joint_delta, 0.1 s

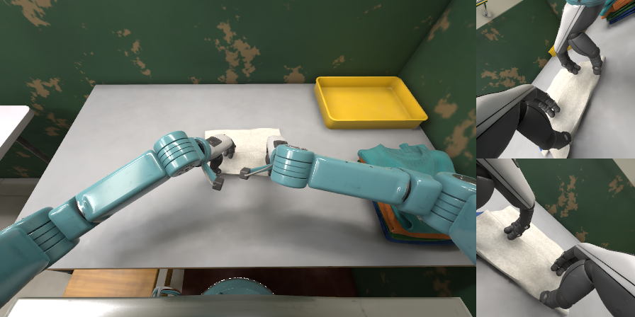R joints 56 30 -78 115 9 -90 83, 479 -94 26, 10 -1 -100, 99 -10 10, 43, tips 15 17 125, 21 76 126, 4 76 125. L joints 40 25 -55 111 18 -70 34, 481 42 25, 9 -4 -100, -87 48 -10, 43, tips 15 -18 124, 21 -76 125, 4 -76 125. Torso joints 270. Base. Head 0 56. Camera 154 0 533, 56 0 -83, 0 -100 0

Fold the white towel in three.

R498500499496498504500499t500500500i500501500m500501500 L499500500499499502500502t500501500i500500500m500500500 B500500500 E500500
